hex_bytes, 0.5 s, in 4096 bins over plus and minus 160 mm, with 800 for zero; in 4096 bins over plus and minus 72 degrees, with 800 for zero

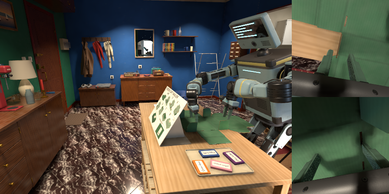R 378 515 1170, 16 99 2, -11 0 99, 96. L 545 430 1006, -13 99 -1, -11 0 99, 34. Base. Camera 1351, 0 28 96, 100 1 0

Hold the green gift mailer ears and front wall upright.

80080080080080080021979F7E09FF800800800B14800800800
